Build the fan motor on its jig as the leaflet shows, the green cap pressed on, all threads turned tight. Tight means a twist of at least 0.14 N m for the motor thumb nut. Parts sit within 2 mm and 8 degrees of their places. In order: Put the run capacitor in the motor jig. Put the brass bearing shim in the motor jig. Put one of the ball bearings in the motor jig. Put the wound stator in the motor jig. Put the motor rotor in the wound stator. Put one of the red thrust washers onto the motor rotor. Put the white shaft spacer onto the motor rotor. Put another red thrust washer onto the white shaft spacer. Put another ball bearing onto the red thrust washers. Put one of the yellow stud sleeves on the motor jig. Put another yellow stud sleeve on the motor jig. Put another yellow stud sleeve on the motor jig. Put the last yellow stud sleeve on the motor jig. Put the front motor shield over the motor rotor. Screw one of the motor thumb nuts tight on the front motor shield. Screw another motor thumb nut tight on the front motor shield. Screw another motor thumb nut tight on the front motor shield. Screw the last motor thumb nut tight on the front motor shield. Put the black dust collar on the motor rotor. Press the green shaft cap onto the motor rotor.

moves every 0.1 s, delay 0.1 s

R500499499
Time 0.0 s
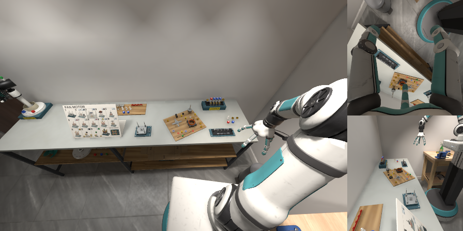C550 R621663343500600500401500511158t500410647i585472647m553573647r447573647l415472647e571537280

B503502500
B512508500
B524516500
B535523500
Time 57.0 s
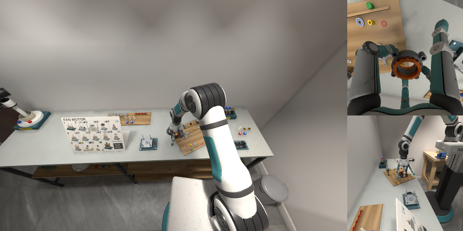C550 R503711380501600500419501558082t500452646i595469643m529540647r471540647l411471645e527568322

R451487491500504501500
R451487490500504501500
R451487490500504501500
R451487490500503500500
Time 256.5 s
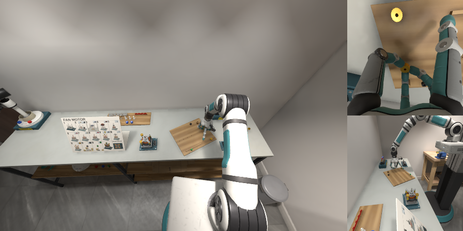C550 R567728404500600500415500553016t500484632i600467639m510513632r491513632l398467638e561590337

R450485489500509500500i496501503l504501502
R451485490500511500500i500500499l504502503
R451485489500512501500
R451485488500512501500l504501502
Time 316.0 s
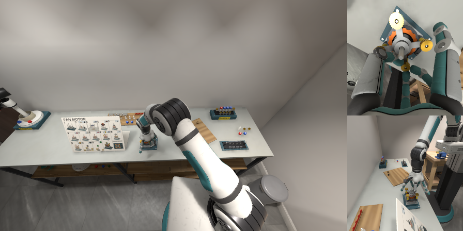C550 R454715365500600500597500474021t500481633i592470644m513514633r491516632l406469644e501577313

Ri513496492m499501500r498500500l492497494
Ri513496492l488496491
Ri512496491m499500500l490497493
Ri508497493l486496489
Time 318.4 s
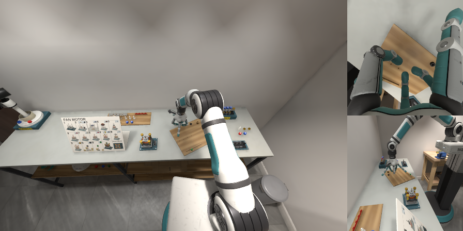C550 R517715407499600499598501519029t500478632i609465633m514518633r487518632l387463629e534583333

R543512527501491500500
R542514527500493500500
R536519522500495500500
R527526516501496500500
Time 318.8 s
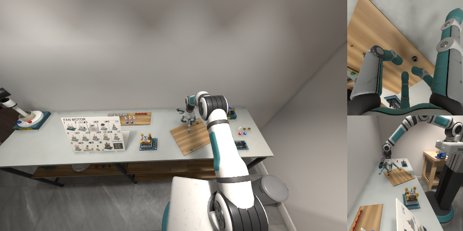C550 R537722421500600499595500532029t500478632i609465633m514518633r487518632l387463629e545599340

R516525508
R506518503
R501509500
hold
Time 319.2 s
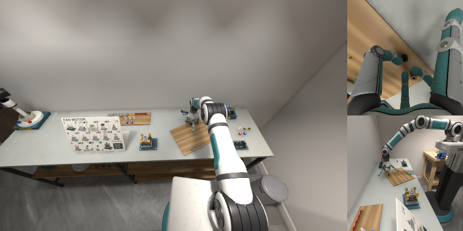C550 R542731424500600500594500535029t500478632i609465633m514518633r487518632l387463629e547608342

hold
hold
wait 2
R501499499500499500500
hold
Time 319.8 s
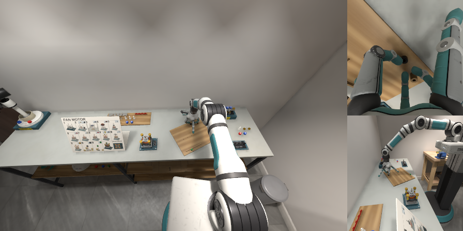C550 R542732424500600500594500535029t500478632i609465633m514518633r487518632l387463629e547608342

R501499498500500500500
hold
R501500499
R499507499
R498514498
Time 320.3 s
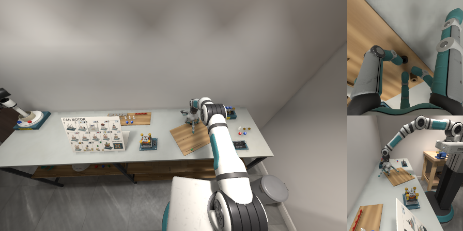C550 R542732424500600500594500535029t500478632i609465633m514518633r487518632l387463629e547608342

R499514497
R500509498
hold
hold
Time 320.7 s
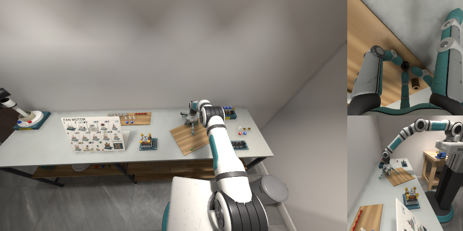C550 R542738424500600500594500535029t500478632i609465633m514518633r487518632l387463629e546613342

hold
R501499499
Rt500501500m499499500r501499500
Rt500505500m497496500r503496500
R501500499
Rt500504500m497496500r503496500
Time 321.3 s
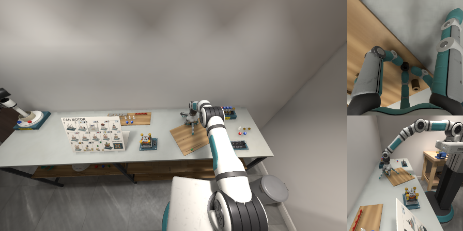C550 R542738424500600500594500535024t500480632i609465633m512517633r488516633l387463629e546613342

Rt500504500m497496500r503496500
Rt500504500m497496500r503496500
Rt500504500m497496500r503496500
Rt500500499m499499499r501499499
Rt500502497i503499497m498498497r502498497l502501501
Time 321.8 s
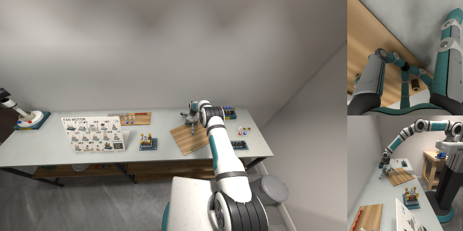C550 R542738424500600500594500535015t500484633i609465633m509513634r491512634l387463629e546614343

R501498499t500505496i499500500m497496496r503497496l505502504
R501495499i496501503m497496496r503496496l506502505
R500489498i495502504l506502505
R498482497i496501503l506502505
R489471493l506502505
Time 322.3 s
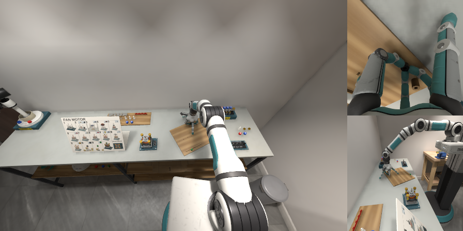C550 R542736424500600500594500535014t500485632i602467638m509512632r491512632l393465634e546612342

R477465487l506502504
R465468480i501500500l506502504
R459476476500499500500l507502504
R455481475l507502504
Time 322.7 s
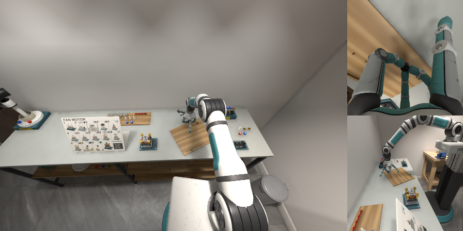C550 R532724419500600500594500535014t500485632i599468641m509512632r491512632l400468639e541597339

R454484474499499500500i499500500l507502504
R454484474i497501501l507502504
R455484474500498501500
R455484474i495502503
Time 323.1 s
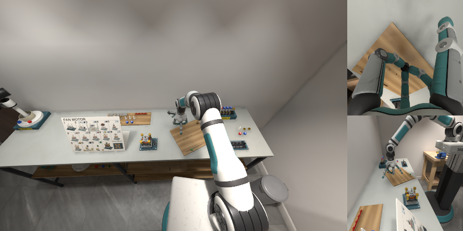C550 R512717408501600500593499536014t500485632i598468641m509512632r491512632l408470644e531586334

R455484474i494502503
R454484474499499500500
R454484475499498500500
R455484474t500505497i497501501
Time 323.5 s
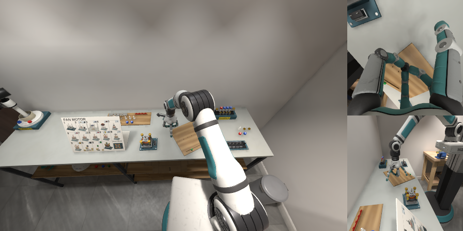C550 R490709396500600500592500539014t500485632i591470644m509512632r491512632l411471645e519577325

R455484474500499501500
R455484474
R454484474500499500500
R454484474
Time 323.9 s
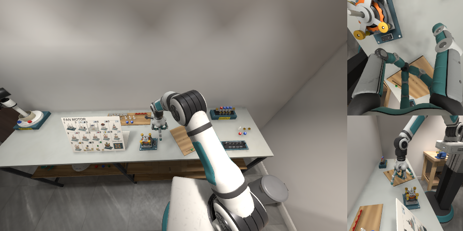C550 R472703386500600500592500540014t500485632i589471645m509512632r491512632l411471645e513574319

R455485475500499500500
R457488476
R462494479500499501500
R478504486
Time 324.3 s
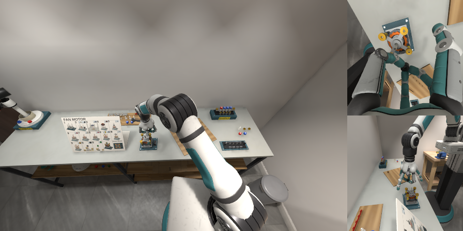C550 R450697375501600500591499541014t500485632i589471645m509512632r491512632l411471645e502573312

R492511494
R500509498
hold
hold
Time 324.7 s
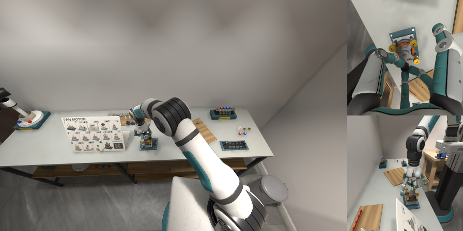C550 R446701372500600500591500542014t500485632i589471645m509512632r491512632l411471645e501576312

hold
hold
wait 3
R501504499
R500508499
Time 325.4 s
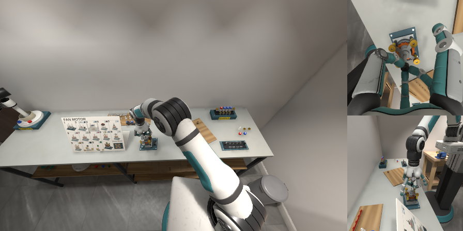C550 R446701372500600500591500542014t500485632i589471645m509512632r491512632l411471645e501576312

R500508499
R500506499500500500500
R501506499
R501506499
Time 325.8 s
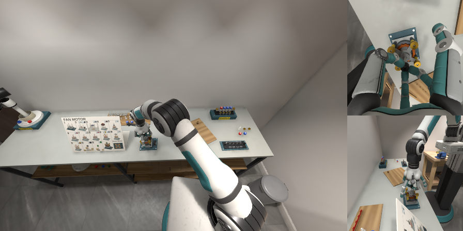C550 R446705372500600500591500542014t500485632i589471645m509512632r491512632l411471645e500578313

R501508499
R501510499
R501512499
R501511499
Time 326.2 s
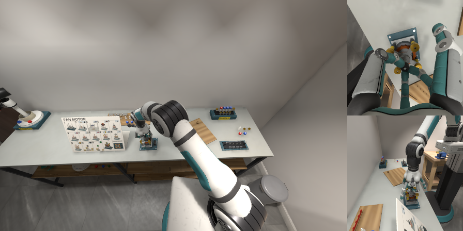C550 R446709372500600500591500542014t500485632i589471645m509512632r491512632l411471645e499582314

R501508499
R501505499
hold
hold
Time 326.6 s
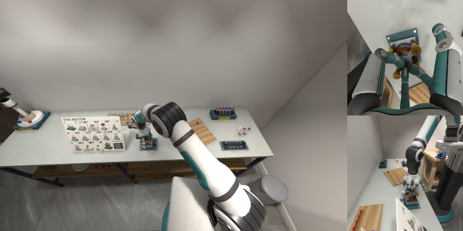C550 R446713372500600500591500542014t500485632i589471645m509512632r491512632l411471645e498583315

Rt500505496m497497498r503497498
hold
Rt500504497m498498498r502497498
Rt500501499m499499499r501499499
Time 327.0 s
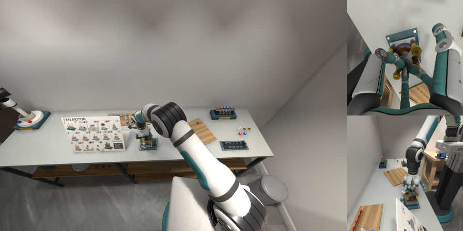C550 R446713372500600500591500542014t500485631i589471645m509513633r491512633l411471645e498583315

Rt500499501m500500499r500500499
hold
Rt500499500m501500499r499501499
Rt500499500m501501500r499501500
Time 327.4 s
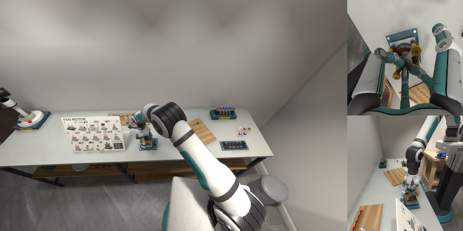C550 R446713372500600500591500542017t500484633i589471645m510513632r490513632l411471645e498583315

Rt500497499i502499499m502503500r498503500l498500499
hold
Rt500498500i507498497l493498497
Ri512496493l487495492
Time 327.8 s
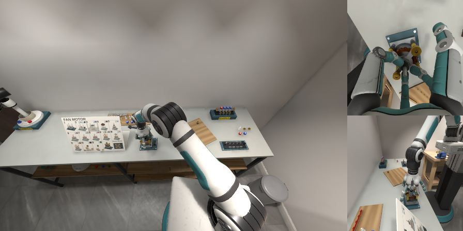C550 R446713372500600500591500542022t500481632i590471644m511516632r489515632l409471645e498583315

Ri513496492l487495492
Ri513496491l490496493
Ri510497493l490497492
Ri508497494
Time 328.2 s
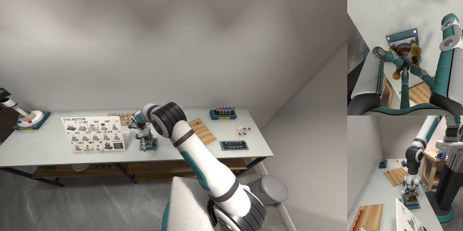C550 R446713372500600500591500542023t500480632i605466636m512516632r488516632l395465636e498583315

Ri506498495l494498494
R502496498t500499500l494498494
R506484496l494498494
R513473492l495499496
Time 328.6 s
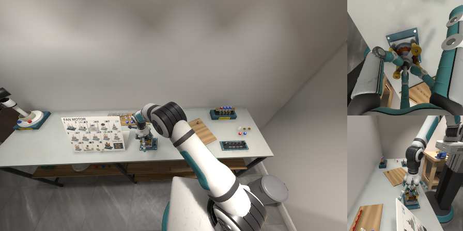C550 R446712372500600500591500542024t500480632i612464630m512516632r488516632l392465633e498583314

R527477483500499500500i501500499l498499498
R539489476500497500500l496499496
R545500475500494500500l498499498
R547506476501491500500
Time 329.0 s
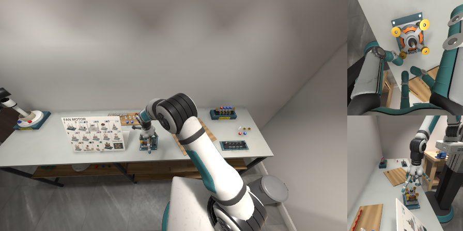C550 R459705365499600501589500545024t500479632i612464629m512516632r488516632l388464630e504570311

R548509477501489501500
R548509479501488501500
R549510483502487500500
R550510486502487500500
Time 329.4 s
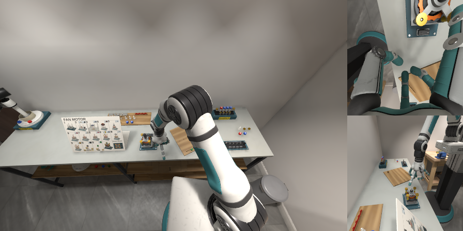C550 R479709356498600502581500559024t500479632i613464629m512516632r488516632l387463629e513562309

R552510490502486501500
R552509494502486501500
R552510497502486500500
R552510500502486500500
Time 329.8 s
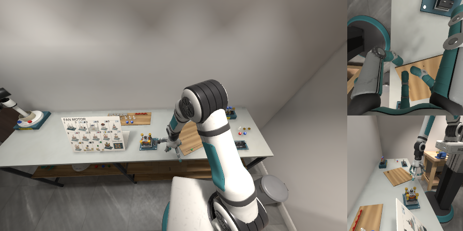C550 R501714353496600505566499575024t500479632i613464629m512516632r488516632l387463629e522558311

R552509504502486500500
R551509506502487500500
R551511508502489500500
R549514508502490500500
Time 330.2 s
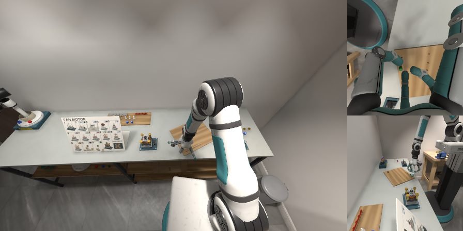C550 R526719356494600507549497587024t500479632i613464629m512516632r488516632l387463629e537560319

R539520508502492499500
R528525505501495499500
R515523502501497500500
R505516499
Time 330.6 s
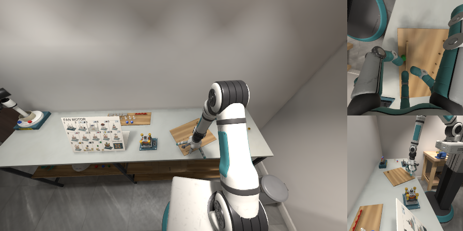C550 R538728359493599507542496591024t500479632i613464629m512516632r488516632l387463629e544566325

R501508499
hold
hold
R501499498
hold
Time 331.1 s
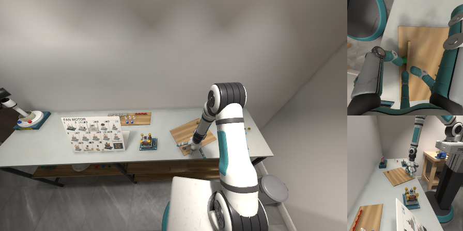C550 R538731359493599508541496591024t500479632i613464629m512516632r488516632l387463629e545570328

hold
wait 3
R500508499
R499515500
R499514500
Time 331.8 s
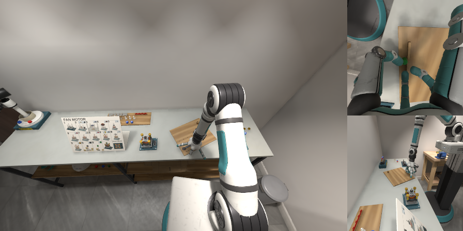C550 R538733359493599508542496591024t500479632i613464629m512516632r488516632l387463629e545571329

R500509499
hold
hold
R501499499
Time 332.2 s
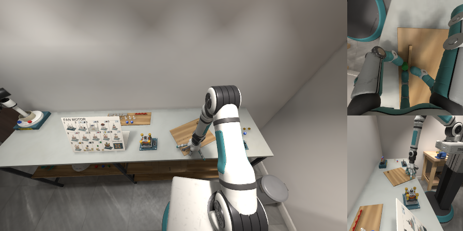C550 R538737359493599508541496591024t500479632i613464629m512516632r488516632l387463629e544575331

hold
hold
R501500499t500502500m499499500r501499500
Rt500505500m497496500r503496500
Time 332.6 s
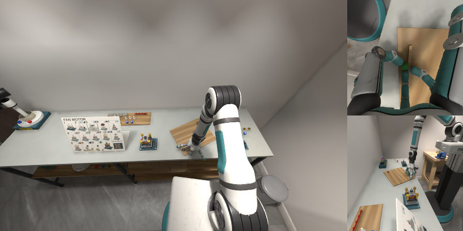C550 R538737359493599508542496591024t500479632i613464629m512516632r488516632l387463629e545575331

hold
Rt500505500m501500500r503496500
Rt500505500m500501499r503496500
Rt500505500r503496500
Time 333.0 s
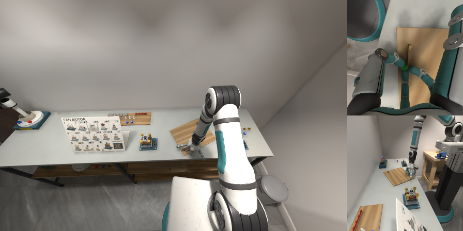C550 R538737359493599508541496591016t500485632i613464629m511515633r491512633l387463629e545575331

Rt500502498m498497498r501498498
Rt500507493i496501503m494492494r505493493l503501503
R500499499t500512488i494502505m491488490r508489488l506502505
R500497499t500513488i494502505m492489490r508488488l507503506
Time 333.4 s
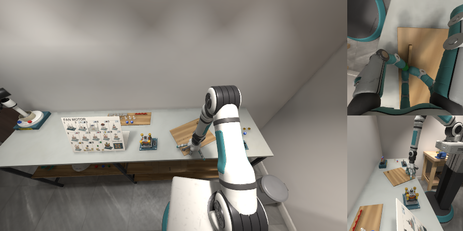C550 R538737359493599508542496591011t500487631i611464630m508511630r492511632l388463630e545575331

R501490499t500511491i494502505m495493495r507489491l506502505
R500482499t500509493i494502505m496495497r506491493l506502505
R494473499i494502504l506502505
R487466500i494502504l506502504
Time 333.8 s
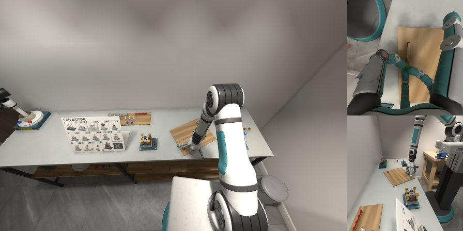C550 R537731359493599508542495591010t500488631i604466636m508511630r492511632l396466637e545572329

R478464501i493502504l505502504
R467465504499500499500i493502504r505491493
R458470506l504501502
R453475507t500510492i495501503m496494495r506490492l501500500
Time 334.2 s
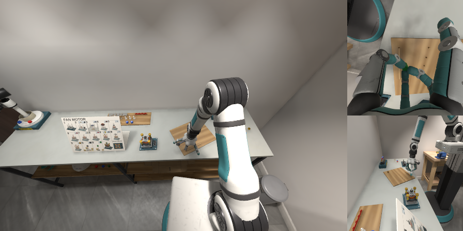C550 R525717361494600508541495591010t500488631i596469641m507511630r492511632l401468640e539561319

R450480507t500511491i496501502m495493494r507489491l499500499
R448484507499500500500t500509493i496501502m496495496r506491493
R448486507i496502502
R448486506i497501502r505491492
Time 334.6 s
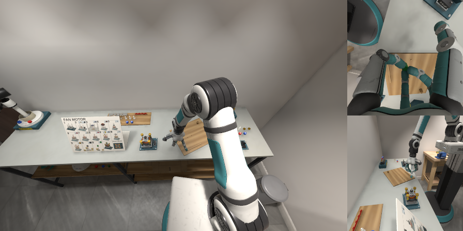C550 R503709364495600507541496591010t500487631i592470643m507510630r492511632l405469643e528558313

R448486506499500500500
R448486507
R448486507
R448486507
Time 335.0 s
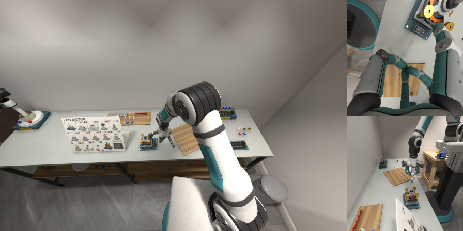C550 R477702368496600505541497591010t500487631i589471645m507510630r492511632l405469643e516561310

R448485507500500500500
R448486507499500500500
R451489506
R456494505t500510493m496494495r506490492
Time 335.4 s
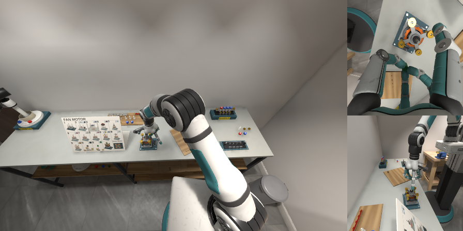C550 R457697371496600505541497591010t500487631i589471645m507510630r492511632l405469643e509565309

R468501504t500511492m495493494r506489491
R485509501
R498510499t500511491r506489490
R502504499t500509493m496495496r505490492l496498497
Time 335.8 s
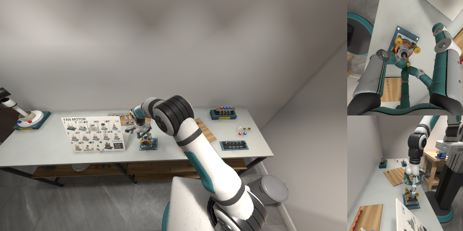C550 R446699372496600504541498591010t500488632i589471645m507510630r492511632l405469643e502572310

hold
hold
hold
hold
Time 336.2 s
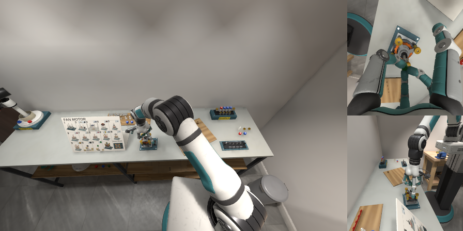C550 R446700372496600505541498591010t500487632i589471645m507511630r491510632l405469643e502573310

hold
R500502499502500503500
R500505499504500506500
R501506498503500505500
R501504498
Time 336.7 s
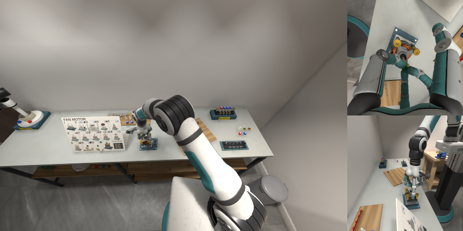C550 R446702372491599508541497591010t500487632i589471645m507511630r491510632l405469643e503572310

R500502499
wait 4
R501499499
hold
hold
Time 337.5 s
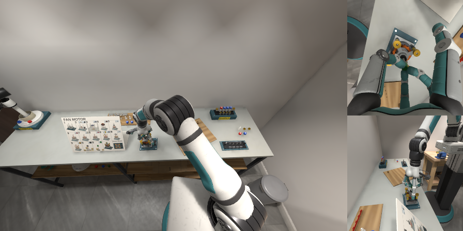C550 R445703373490599508541497591010t500487632i589471645m507511630r491510632l405469643e502572311

R502500499
R502502499
R502503499
R501503499
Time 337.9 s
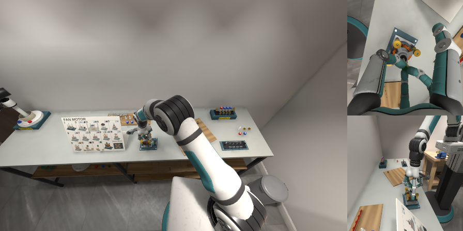C550 R446704373490599508541497591010t500487632i589471645m507511630r491510632l405469643e502572311

R501504499t499509493m497494495r506491492
R501504499
R501502499
hold
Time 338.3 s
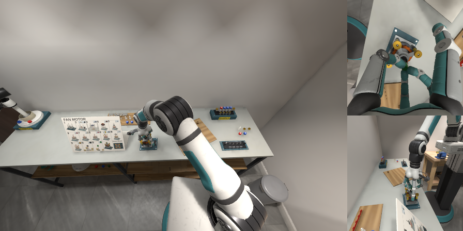C550 R446706373490599508541497591010t500487632i589471645m507510630r491510632l405469643e502574311

hold
hold
R501501499t499511492m496493494r507489490l495499497
R501503499t499514488m494490491r509487487
R501505498t499516487m493489490r510486486
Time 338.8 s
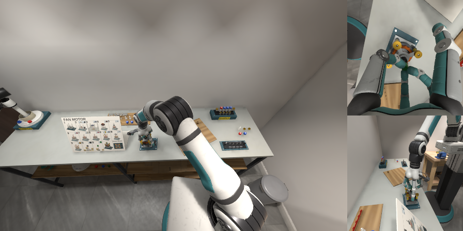C550 R445706373490599508541497591010t500488632i589471645m507510630r491510632l404469643e502574312

R501507498t499518484m492487488r512484483
R501509498t499520482m490486486r513482481
R502511498t499521480m490485485r513482480
Rt500521479m489485485r514483481
